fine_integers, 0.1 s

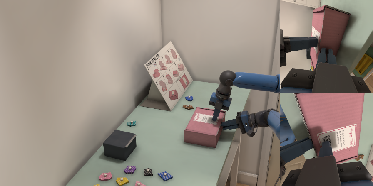R 478 102 81, 20 8 -98, 91 36 22, 0. L 425 95 53, 86 34 -38, -35 -14 -93, 8. Base. Camera -292 1345 964, 64 -62 -45, -71 -70 -6
47769,10181,8096,16867,24852,2744,0,42494,9466,5280,-16900,11421,-7726,835,0,0,0

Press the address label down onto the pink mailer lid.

47786,8942,11070,16922,24939,2517,2100,40204,8929,6471,-17014,11555,-7579,2634,-6,-5,-1
